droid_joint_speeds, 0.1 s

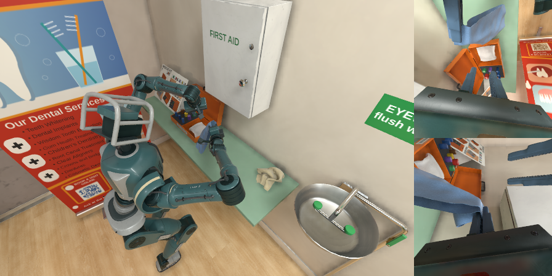R joints 123 45 -127 119 -63 -21 -113, 498 -12 250, 51 86 -1, -18 11 98, 2. L joints 140 8 -106 83 112 -104 127, 443 54 312, 33 37 -87, -86 50 -12, 30. Torso joints 264. Base. Camera -4 -684 935, 41 60 -69, 81 -59 -4

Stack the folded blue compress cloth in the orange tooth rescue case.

[-0.15, 0.11, 0.22, 0.02, 0.03, 0.17, -0.74, 1.00, -0.04, 0.05, 0.06, -0.09, 0.07, 0.03, -0.03, 0.71, 0.000, 0.000, 0.000, 0.00]
